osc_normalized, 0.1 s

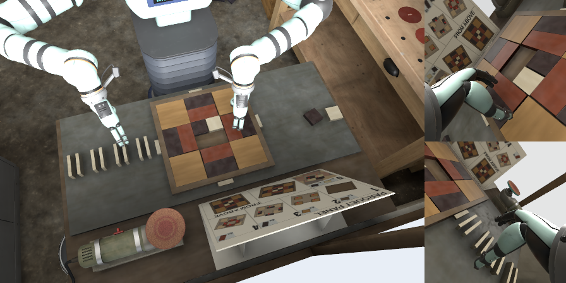R 488 -277 127, 0 0 -100, 98 18 0, 81, tips 13 -10 103, 20 90 104, 6 89 106. L 512 83 77, -24 0 -97, -96 14 23, 64, tips 12 -1 105, 20 -78 105, 6 -78 105. Base. Camera 913 -139 861, -39 15 -91, 29 96 3

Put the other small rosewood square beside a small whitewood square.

[0.000, 0.002, 0.000, 0.000, 0.000, 0.000, -1.00, 0.000, 0.000, 0.000, 0.000, 0.000, 0.000, 0.000, 0.000, 0.000, 0.036, 0.172, 0.000, -0.022, -0.036, -0.190, -0.60, 0.000, 0.000, 0.000, 0.000, 0.000, 0.000, 0.000, 0.000, 0.000, 0.000, 0.000, 0.000]
